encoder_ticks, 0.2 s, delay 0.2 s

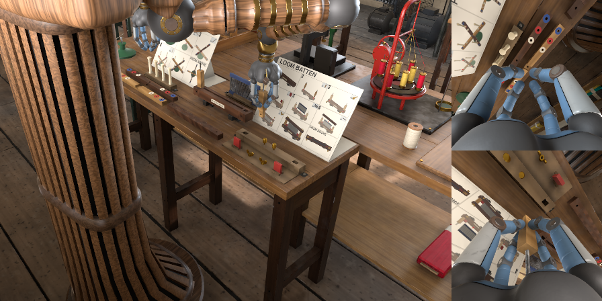R joints 47 94 -117 115 82 -64 -12, 586 -214 1026, 0 0 -100, 16 99 0, 21, tips 0 -18 179, 17 0 178, 0 22 179, -19 0 178. L joints 74 85 -101 110 82 -82 109, 595 448 1093, 0 0 -100, -30 -95 0, 23, tips 0 22 179, 21 0 178, 0 -21 178, -21 0 178. Torso joints 511. Base. Camera -671 -1019 1821, 64 51 -57, 63 -78 1
2585,3114,715,3357,2975,1323,1913,21,0,-18,179,17,0,178,0,22,179,-19,0,178,2895,3018,903,3304,2975,1119,3292,23,0,22,179,21,0,178,0,-21,178,-21,0,178,511,0,0,2048

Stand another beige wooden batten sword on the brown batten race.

2453,3081,742,3263,2993,1302,1951,6,0,11,159,-21,0,149,-1,-21,146,20,0,148,2897,3023,908,3308,2981,1116,3293,24,0,22,178,21,0,179,0,-22,179,-21,0,179,504,0,0,2048
